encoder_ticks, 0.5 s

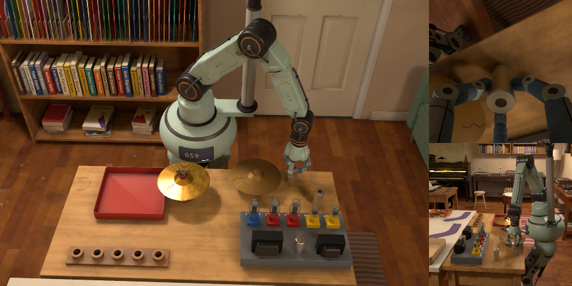R joints -62 34 117 -13 27 38, 188 390 71, -1 -1 -100, 82 57 -1, 29, tips 0 -22 146, 20 12 146, -20 11 146. Torso joints 295. Base. Camera 1436 106 1348, -74 -2 -67, -2 100 0
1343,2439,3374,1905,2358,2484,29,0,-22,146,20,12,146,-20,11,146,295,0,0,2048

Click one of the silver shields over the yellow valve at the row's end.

1332,2305,3351,1946,2512,2382,14,0,-4,138,-1,0,135,1,-2,134,295,0,0,2048
